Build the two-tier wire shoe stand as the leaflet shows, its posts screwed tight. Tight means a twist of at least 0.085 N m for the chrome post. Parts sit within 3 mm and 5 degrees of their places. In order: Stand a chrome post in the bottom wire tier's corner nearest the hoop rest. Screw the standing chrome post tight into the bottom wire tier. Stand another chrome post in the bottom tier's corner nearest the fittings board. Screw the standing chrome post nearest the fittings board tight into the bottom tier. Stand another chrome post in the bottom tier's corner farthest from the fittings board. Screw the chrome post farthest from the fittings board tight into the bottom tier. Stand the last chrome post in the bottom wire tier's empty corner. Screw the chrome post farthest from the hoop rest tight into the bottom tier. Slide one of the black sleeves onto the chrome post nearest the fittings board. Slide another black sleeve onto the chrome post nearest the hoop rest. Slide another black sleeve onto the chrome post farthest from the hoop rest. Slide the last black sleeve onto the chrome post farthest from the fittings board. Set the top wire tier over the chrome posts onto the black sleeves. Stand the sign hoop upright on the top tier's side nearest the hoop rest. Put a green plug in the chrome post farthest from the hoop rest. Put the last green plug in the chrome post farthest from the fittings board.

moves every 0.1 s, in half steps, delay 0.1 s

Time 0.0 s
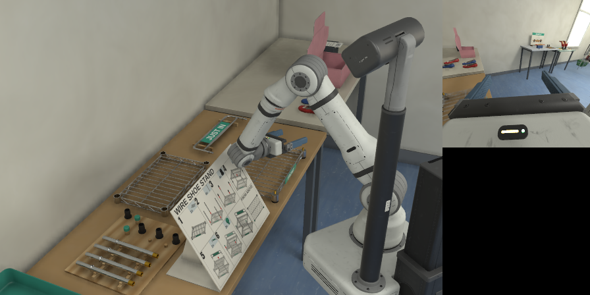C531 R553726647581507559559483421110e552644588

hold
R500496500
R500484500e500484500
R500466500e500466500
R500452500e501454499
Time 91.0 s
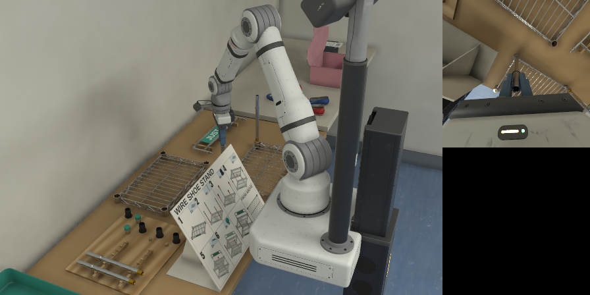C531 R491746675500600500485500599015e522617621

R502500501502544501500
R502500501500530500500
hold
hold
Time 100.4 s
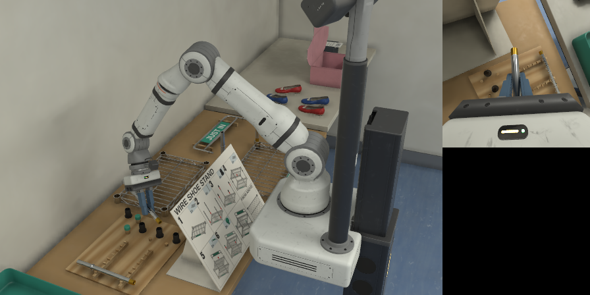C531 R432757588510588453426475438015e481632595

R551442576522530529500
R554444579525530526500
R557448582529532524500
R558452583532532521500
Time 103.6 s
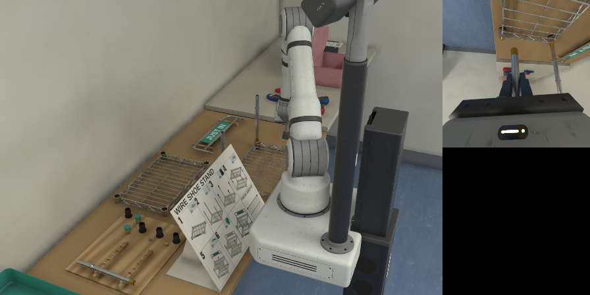C531 R562750716516565574402503519015e552624638

R559562554502496504500
R544566547502496501500
R525560536
R509548523502498501500
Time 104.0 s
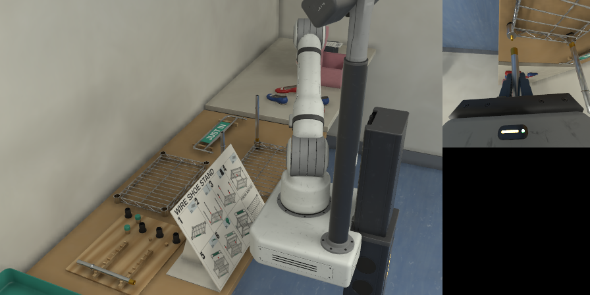C531 R575763727512564576401500516015e563637649

R501526511
R500508503
hold
hold
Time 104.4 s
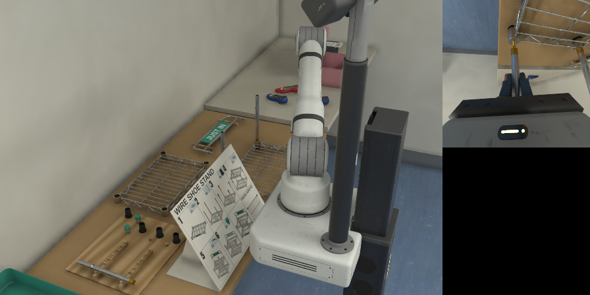C531 R576769730511564576401499515015e565644654

hold
R500500500
R500504503
R500508503
R502508504
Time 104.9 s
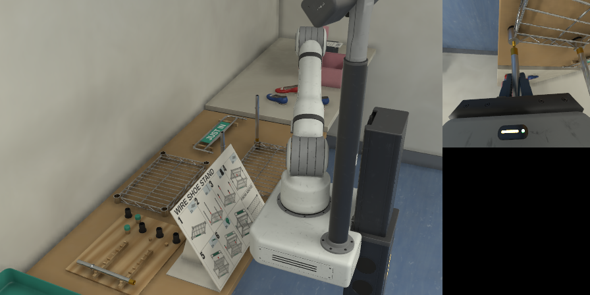C531 R576770730511564576401499515015e565644654

R500508506
R500508503
R500510500
R500508500
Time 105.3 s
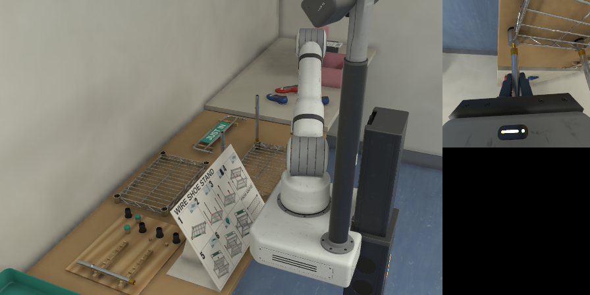C531 R576772731511564576401499515015e565646655

R500508500
R500510500
R500500500
hold
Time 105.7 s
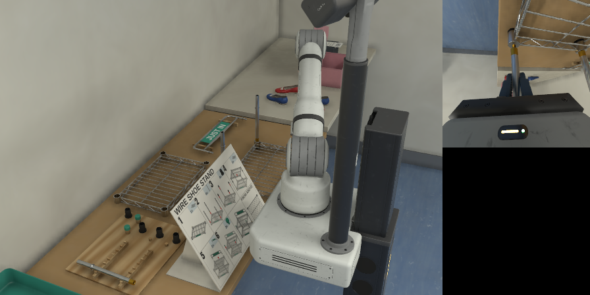C531 R576772731511563576401499515015e565647656

hold
hold
hold
hold
hold
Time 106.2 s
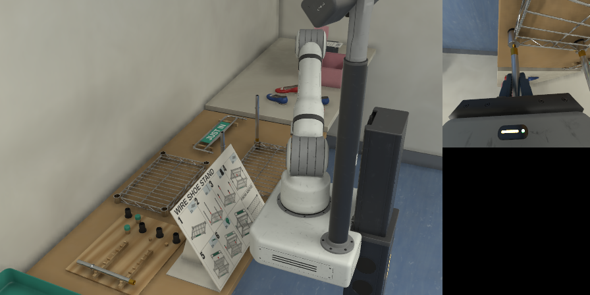C531 R576772731511564576401499515015e565646655

R500500503498500499500
R500498503
R500502503
R500506500
R500508500
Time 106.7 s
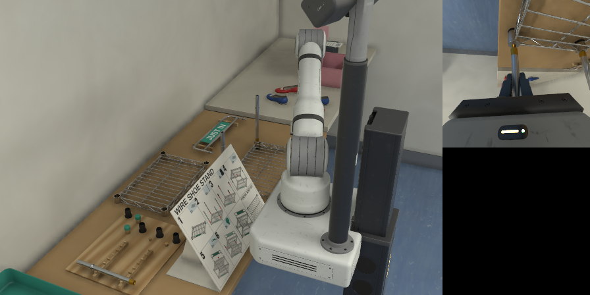C531 R576773732511564576401500515015e565647656

R500512500
R500510500
R501508498
R498506499
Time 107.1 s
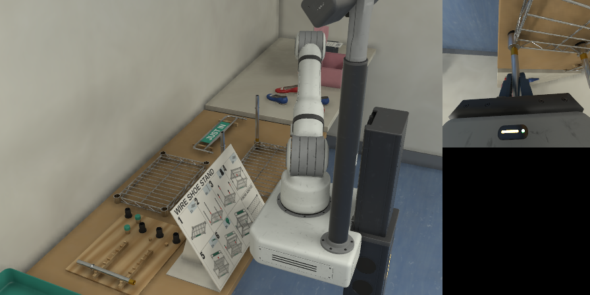C531 R576775732511564576401500515015e565648657

hold
R500500500
hold
hold
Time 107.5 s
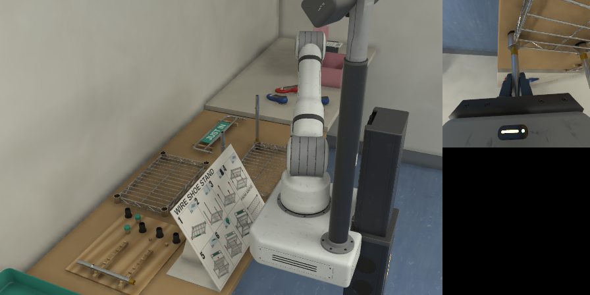C531 R576775732511564576401500515015e565648657

hold
hold
hold
R500500500500500500516
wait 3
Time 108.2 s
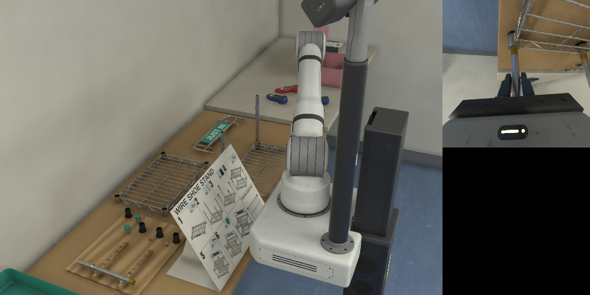C531 R576775732511564576401500515025e565648657

hold
R500484497497500500500
R500460497492500501500
R500432497486500501500
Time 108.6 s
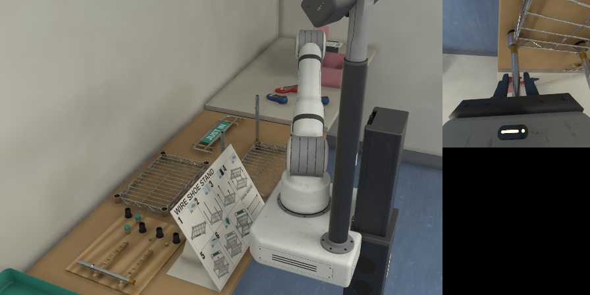C531 R576773732511566575401500515031e565647656

R500414497481500505500
R501420496472500505500
R501440496462500505500
R500462497456500505500
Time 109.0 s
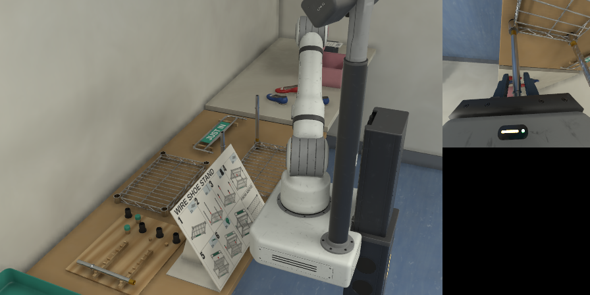C531 R577757731509577563401500515031e564633646

R497472497455500507500
R500476494452502507500
R501476493452502507500
R499476492454500508500
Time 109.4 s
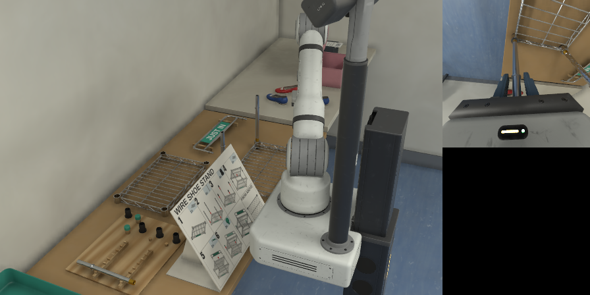C531 R576750730505594534401500516031e563630643

R499478492455500507500
R500480494462500505500
R498486496471500504500
R498490496483500504500
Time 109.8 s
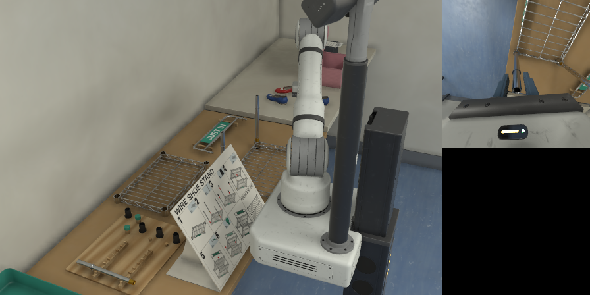C531 R576746729501600505401500515031e564635648

R500496497493500502500
hold
hold
hold
hold
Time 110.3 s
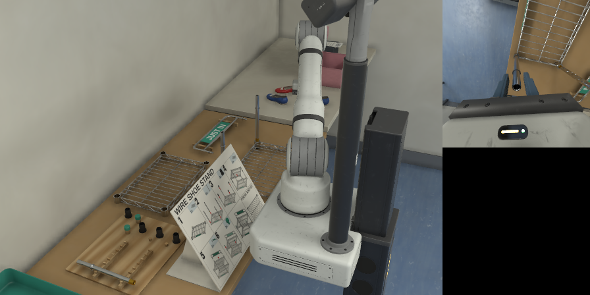C531 R576745729500600500401500515031e564638650

R498500499500500500478
R498500499500506500500
R498500499500540500500
R500500500500578500500
R500500500500596500500
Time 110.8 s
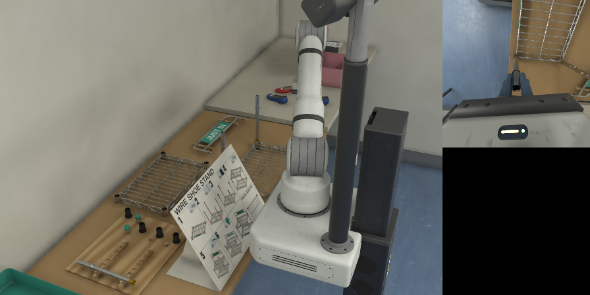C531 R576745729500600500406500534015e564637649

R500500500500600500500
R500500500500600500494
R500500500500600500500
R500500500500600500500
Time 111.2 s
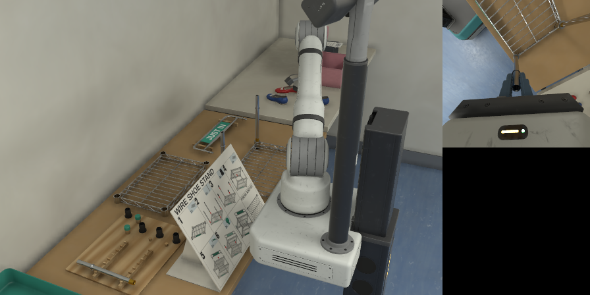C531 R576745729500600500453500588015e564638650

R500500500501600498500
R500500500501600498500
R500500500502600501500
R500500500502600501500
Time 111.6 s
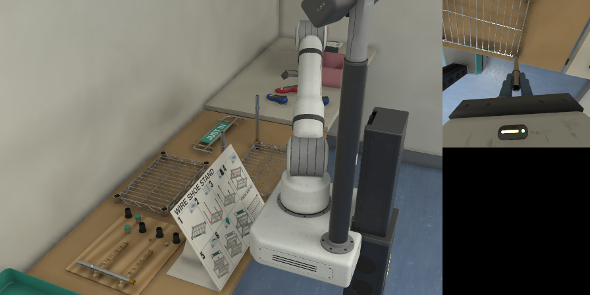C531 R576745728500600500524500597015e564637649

R499500502500600500500
R499500502500600500500
R500500500503602500500
R500500500503602500500
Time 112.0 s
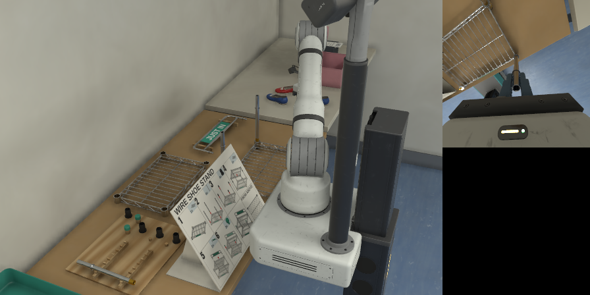C531 R576745728500600500583500556015e564638650

R500500503500594500500
R500500503500558500500
R500500500501522498500
hold
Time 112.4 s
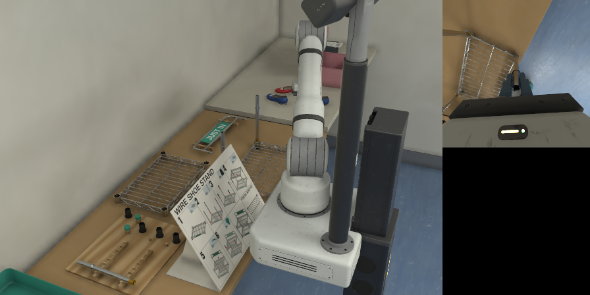C531 R576745728500600500600500506015e564638650

hold
R502500501500496500510
R502500501500486500509
R500500500501452498500
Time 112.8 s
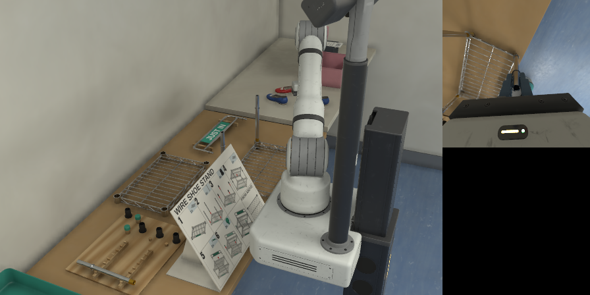C531 R576745728500600500600500507016e564638650

R500500500501416498500
R500500500500396500500
R500500500500394500500
R500500500500394500500
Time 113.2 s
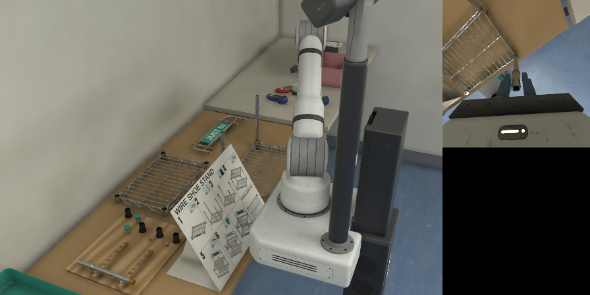C531 R576745729500600500578500563024e564637649

R500498500500394500500
R500498500500392500500
R500500500498392499500
R500500500498394499500
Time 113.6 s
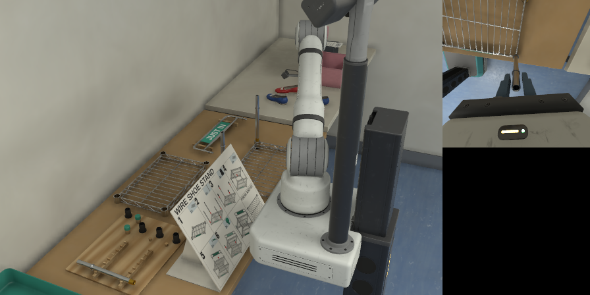C531 R576745729500600501511500599024e564637649

R500500500500394500500
R500500500500394500500
R500500500500394500500
R500500500500394500500
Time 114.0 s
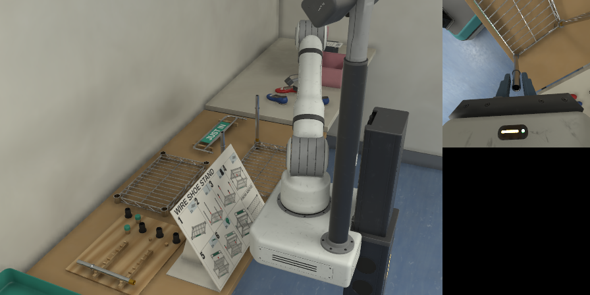C531 R576745729500600500438500578024e564637649

R500500500498394499500
R500500500498392499500
R500500500500392500500
R500500500500394500500
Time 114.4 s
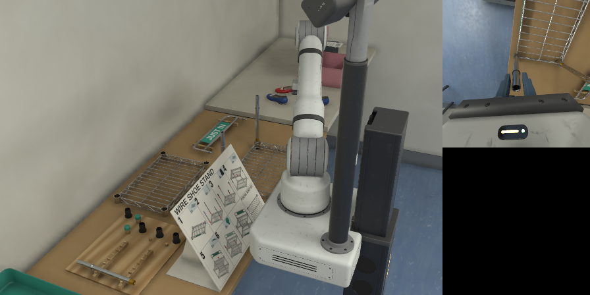C531 R576745729500600500402500522024e564637650

R500498500500394500500
R500500500500394500500
R500500500500394500500
R500500500498394499500
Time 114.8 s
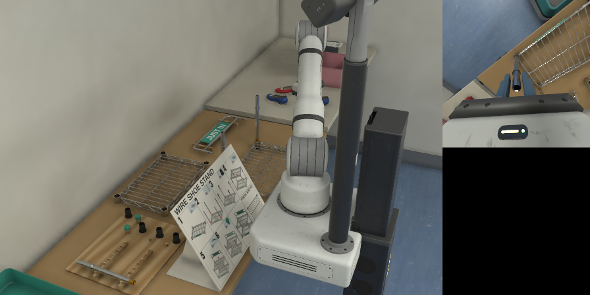C531 R576745729499600500421500439024e564637649

R500500500501392498500
R500500500500392500500
R501498498500394500500
R500500500500394500500
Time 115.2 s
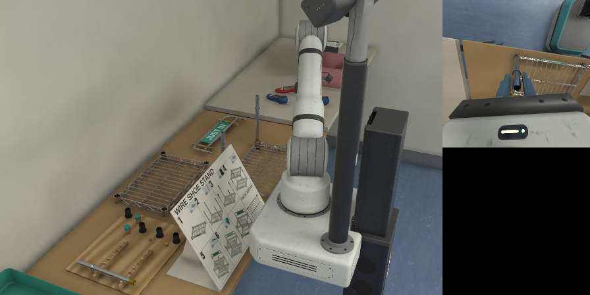C531 R576745729500600500487500401024e564637649

R500500500500394500500
R500500500500394500500
R500500500501394498500
R500500500501394498500
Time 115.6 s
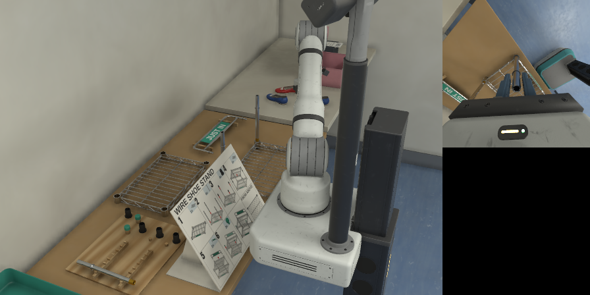C531 R576745729499600500560500420024e564638650

R498498499500400500500
R500498500500436500500
R500500500500476500500
hold
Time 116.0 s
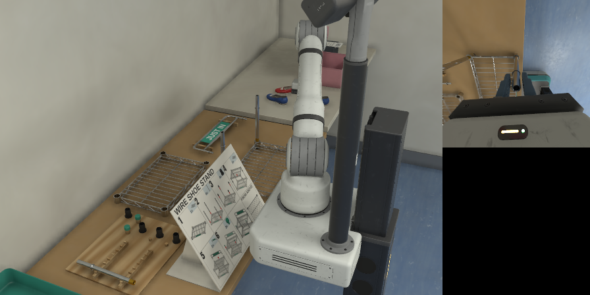C531 R576745729500600500594500466024e564637649

hold
R500500500500504500485
R500500500500514500500
R500500500500548500500
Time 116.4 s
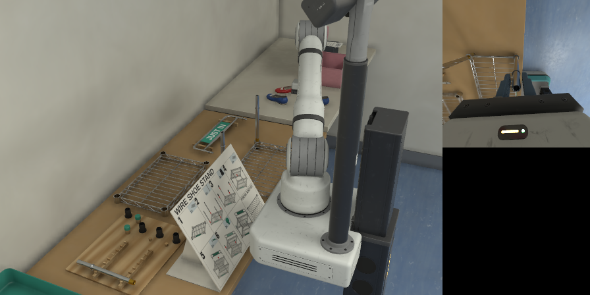C531 R576745729500600500593500464023e564637649

R500500500500584500500
R500500500500602500500
R500500500500606500500
R500500500500608500494
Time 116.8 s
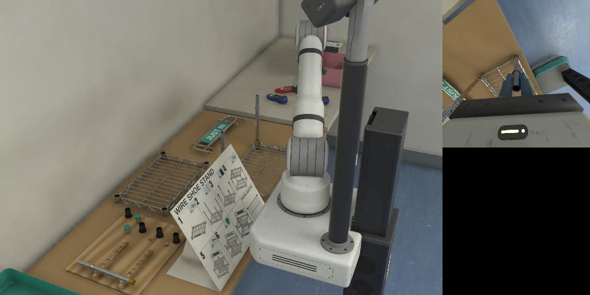C531 R576745729500600500557500418015e564637649

R500500500500608500500
R500500500502606501500
R500500500502606501500
R500500500502606501500
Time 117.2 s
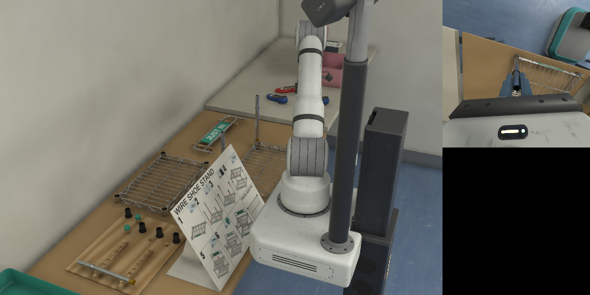C531 R576745728500600500482500402015e564637649

R500500500502606501500
R500500500500608500500
R499500502500608500500
R500500500500606500500
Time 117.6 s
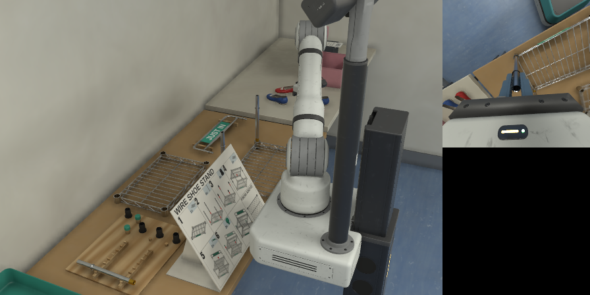C531 R576745728500600500418500443015e564638650

R500500500502606501500
R500500500502608501500
R502500501500608500500
R502500501500606500500
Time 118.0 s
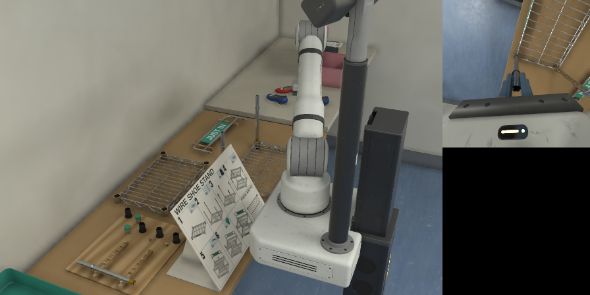C531 R576745728500600500402500517015e564637649

R500500500500606500500
R500500500500606500500
R500500500500606500500
R502500501500608500500
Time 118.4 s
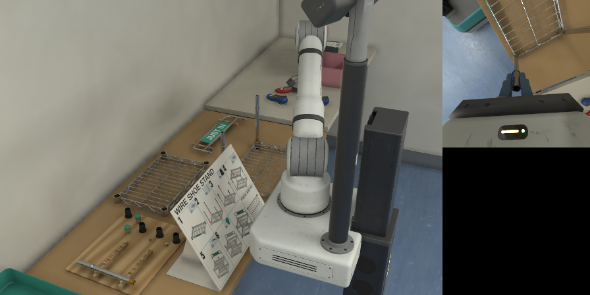C531 R576745729500600500442500581015e564638650

R502500501500608500500
R500500500500606500500
R500500500501606498500
R500500500501608498500
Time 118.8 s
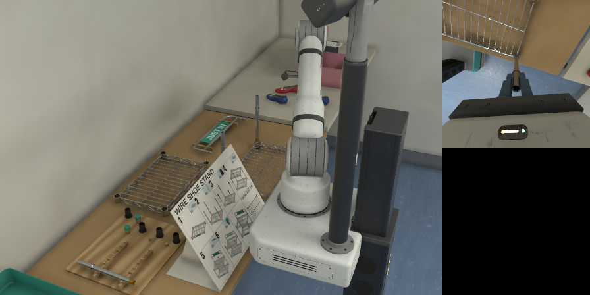C531 R576745729500600500516500599015e564638650

R502500501502608501500
R502500501502606501500
R500500500501606498500
R500500500501606498500
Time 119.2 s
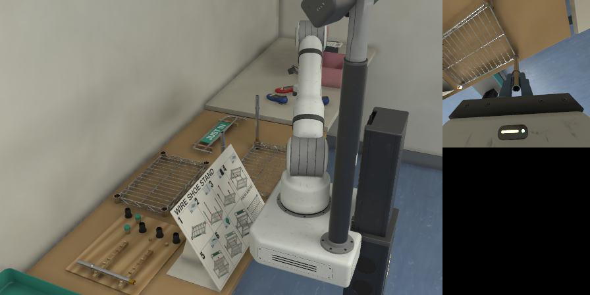C531 R576745729500600500581500559015e564638650

R500500500500600500500
R500500500500564500500
hold
R500500500501504498500
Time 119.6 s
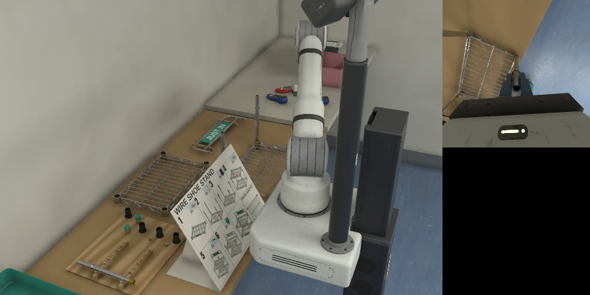C531 R576745729500600500600500505015e564638650

hold
hold
R500500500500496500510
R500500500500486500508
R500500500501452498500
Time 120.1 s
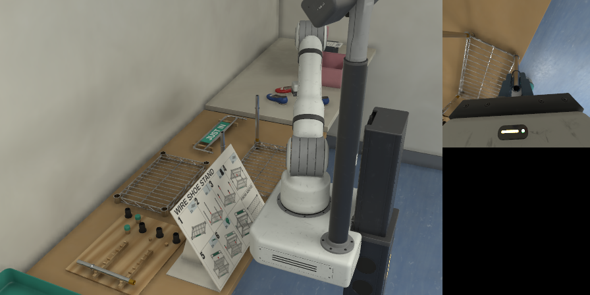C531 R576746729500600500600500507021e564638650

R500500500501416498500
R500498500500398500500
R500498500500394500500
R502500501500392500500
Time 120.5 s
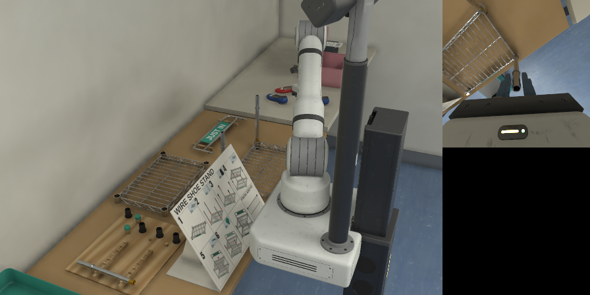C531 R576745729500600500578500562023e564637649

R500500500500392500500
R500500500498394499500
R500500500498394499500
R500500500500394500500
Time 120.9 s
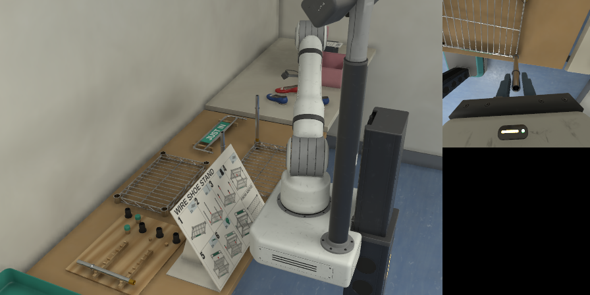C531 R576745729500600500511500599023e564637650

R500500500500394500500
R501500498500394500500
R500500500500392500500
R500500500498392499500
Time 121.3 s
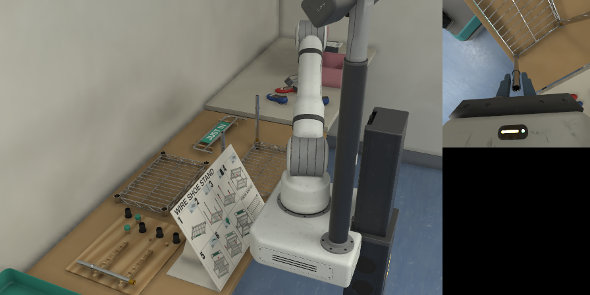C531 R576746729500600500438499579023e564637650

R500498500498394499500
R500500500500394500500
R500500500500394500500
R500500500500394500500
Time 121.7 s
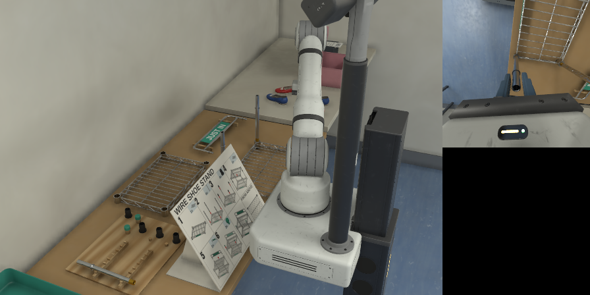C531 R576746729500600500401500512023e564638650

R500500500500394500500
R500500500500394500500
R500500500498392499500
R500498500500392497500
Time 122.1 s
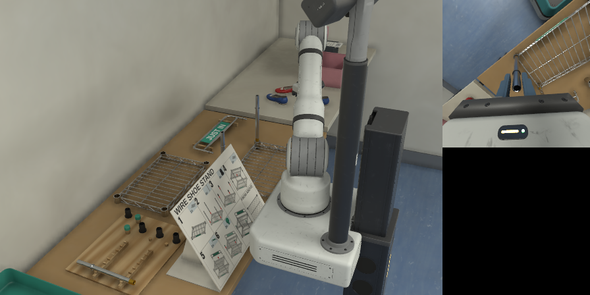C531 R576746729499600500421500439023e564638650

R500500500500394500500
R500500500500394500500
R500500500500394500500
R498498499500394500500
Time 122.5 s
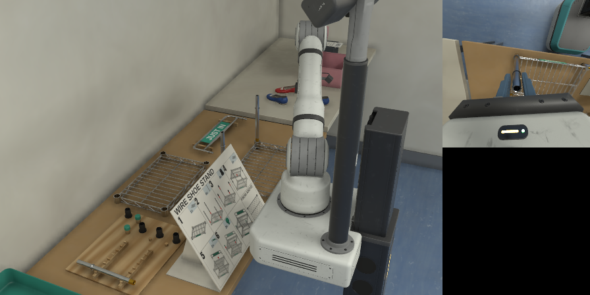C531 R576746729500600500487500401023e564638650

R500498500500394500500
R500500500500392500500
R500500500500392500500
R500500500500394500500
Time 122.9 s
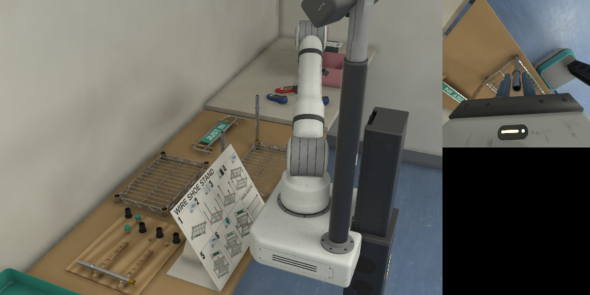C531 R576745729500600500561500420023e564638650

R500500500500402500500
R500500500500436500500
hold
hold
